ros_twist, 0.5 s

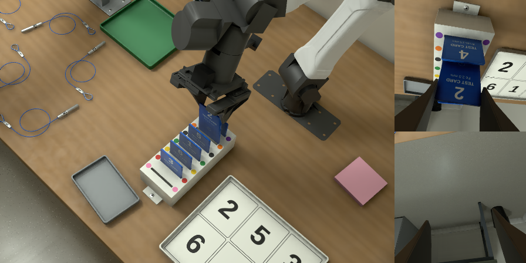R 596 -297 128, 46 0 -89, -3 100 -1, 75. L 266 228 126, 42 7 -90, 1 100 8, 53. Camera 672 497 874, -40 -30 -86, -68 73 6

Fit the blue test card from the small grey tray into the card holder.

right_twist: {linear: {x: 0.000, y: 0.000, z: 0.000}, angular: {x: 0.00, y: 0.00, z: 0.00}}
right_gripper: {position: 0.075}
left_twist: {linear: {x: 0.005, y: -0.004, z: -0.013}, angular: {x: -0.04, y: 0.01, z: 0.00}}
left_gripper: {position: 0.048}
